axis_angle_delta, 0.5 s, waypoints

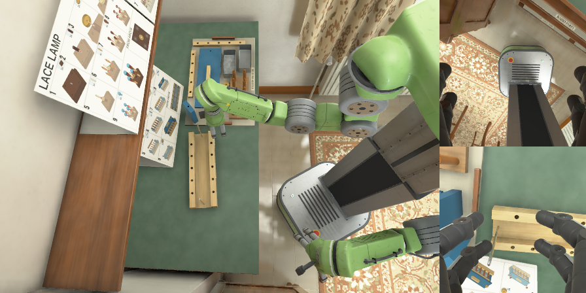R 433 -451 191, -1 0 -100, 30 95 0, 55, tips 18 -38 147, 18 33 147, -18 33 147, -18 -33 147. L 373 118 221, 0 0 -100, 0 -100 0, 126, tips 18 74 147, 18 -74 147, -18 -74 147, -18 74 147. Base. Camera 559 -8 1213, -9 -33 -94, -88 46 -8

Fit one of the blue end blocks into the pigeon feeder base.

right position: -3.5 -14.0 -3.2; rotation: 0.02 -0.05 -1.00 8.6; gripper: 4.2; thumb: 0.0 0.8 0.0; index: 0.0 -0.3 0.0; middle: 0.0 -0.3 0.0; ring: 0.0 0.3 0.0
left position: 0.0 -0.1 0.0; rotation: 0.98 -0.11 0.17 0.1
base: 0.0 0.0 0.0
